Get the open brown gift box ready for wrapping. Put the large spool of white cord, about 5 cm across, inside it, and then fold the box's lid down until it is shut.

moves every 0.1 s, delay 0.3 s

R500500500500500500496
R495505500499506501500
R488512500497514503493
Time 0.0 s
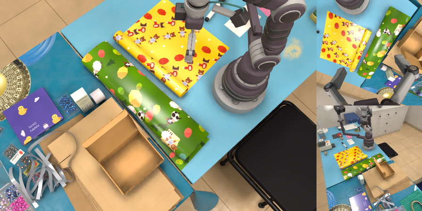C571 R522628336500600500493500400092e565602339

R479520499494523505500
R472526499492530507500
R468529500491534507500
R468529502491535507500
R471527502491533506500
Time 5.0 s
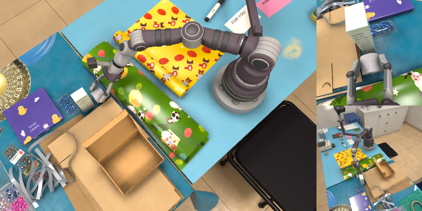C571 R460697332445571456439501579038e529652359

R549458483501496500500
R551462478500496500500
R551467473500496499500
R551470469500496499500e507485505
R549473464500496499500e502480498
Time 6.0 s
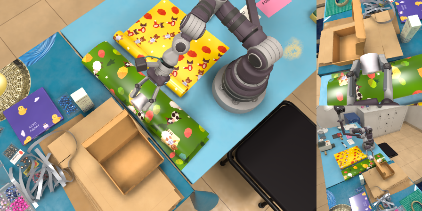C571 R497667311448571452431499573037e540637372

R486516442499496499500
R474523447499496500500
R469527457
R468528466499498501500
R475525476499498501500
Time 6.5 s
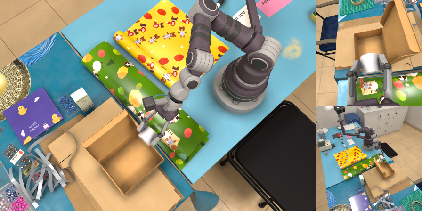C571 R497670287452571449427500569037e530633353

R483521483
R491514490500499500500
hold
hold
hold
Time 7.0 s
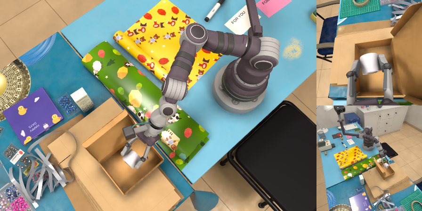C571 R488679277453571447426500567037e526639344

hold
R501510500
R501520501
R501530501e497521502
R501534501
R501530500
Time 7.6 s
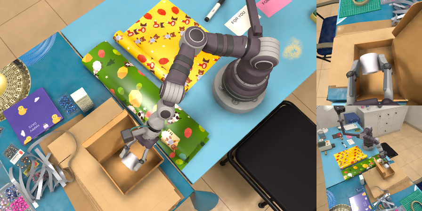C571 R487681277453571447425500567037e526640342

R500524500
R500517500
R500512500500500500520
hold
R500503500
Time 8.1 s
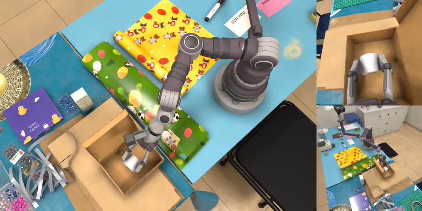C571 R488693277453571447425500567037e525648343

hold
hold
hold
hold
hold
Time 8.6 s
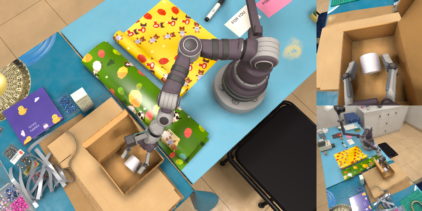C571 R488696277453571447425500567058e525650343

R502488502
R503475505500500500468
R506460511499499499500
R508450516498498498460
R509444521497496497460
R509442525497495496460e512471527
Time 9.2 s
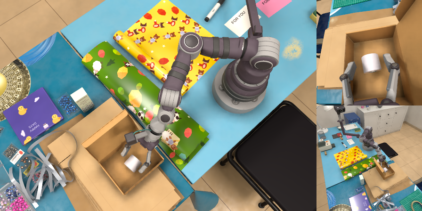C571 R488692278453571447425500567055e525648343

R508442530496494495464e515474528
R506444534496494495500
R501447539496494495500
R496452543496494495500
R486462545496494495500
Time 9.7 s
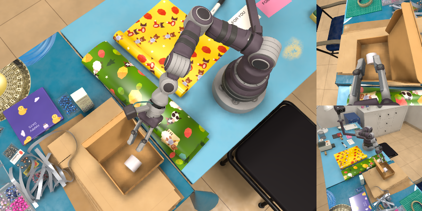C571 R492668288460570441422507562013e529636353

R478474544495494495500
R468491538495494496500
R463508530495495497500
R461526518494495497500
R465539507495495498500
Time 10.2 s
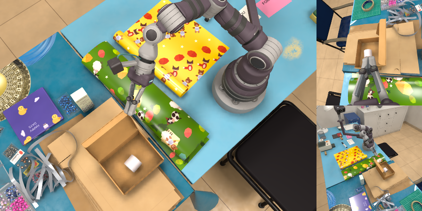C571 R487652305471569434418517554000e536627361

R476545497496495498500
R488545490497495499500
R497537487498497499500
R502527489
R503515493
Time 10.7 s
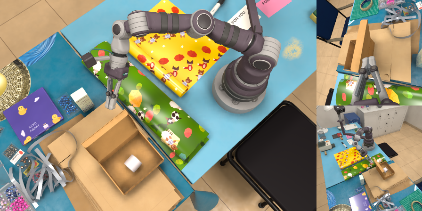C571 R474665310479565427415525546000e529632349

R502507497
hold
hold
hold
R506495493
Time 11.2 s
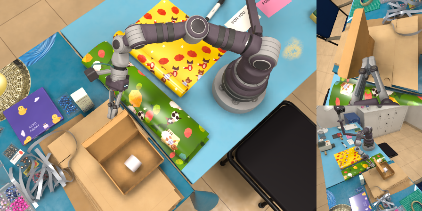C571 R475673306481564426414526544000e527639349

R513490485
R523488474
R530491466
R534498460
R536507459
R535518460
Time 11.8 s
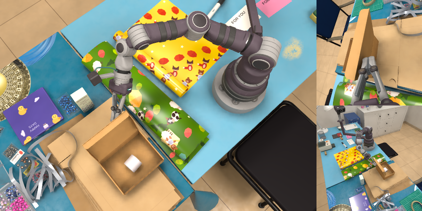C571 R479671301481564426414526545000e529639354

R532528464
R526534471
R520535478
R514532485e499524495
R509526491e500520496
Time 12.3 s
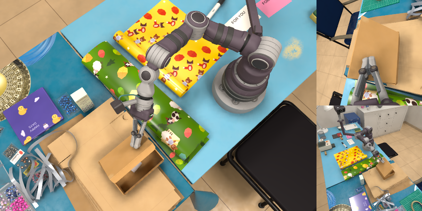C571 R492675286481565426414526545000e528645356

R505518495
R502511498
R501506499
R501504500
hold
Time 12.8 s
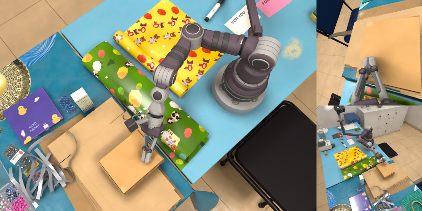C571 R498688279481564426414526544000e528654354

R500502500
R500503500
hold
hold
hold
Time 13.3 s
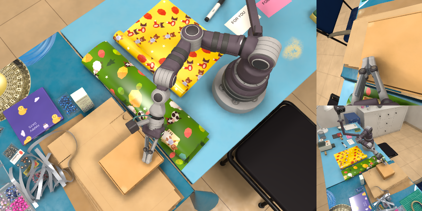C571 R498689279481564426414526544000e528655354

R501489501500500500540
R503474502500500500540
R509455507500500500540
R515445512500500500540
R522445517500500500540
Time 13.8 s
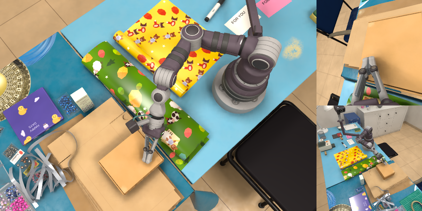C571 R498686280481564426414526544002e528653354

R526452520500500499540e511475519
R525465519501499499540e511483517
R520477515501499500540
R512488510500499500540
R506494505500500500539
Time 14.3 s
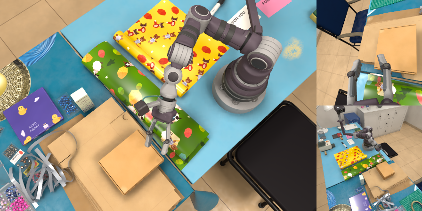C571 R506667285481564425414526545040e530643360

R502498502
hold
hold
hold
hold
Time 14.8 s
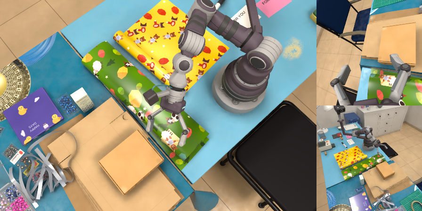C571 R510663289481564426414526544084e533640364

hold
hold
hold
hold
hold
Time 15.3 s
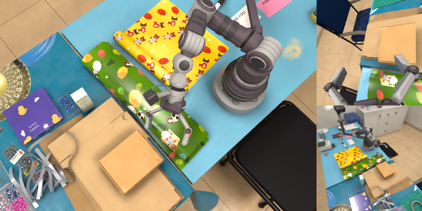C571 R510663289481564426414526544092e533640364

hold
hold
hold
hold
hold
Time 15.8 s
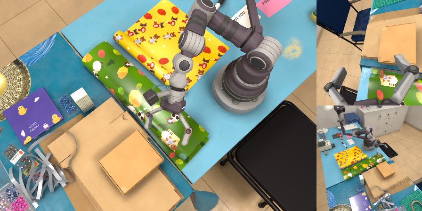C571 R510663289481564426414526544092e533640364

done
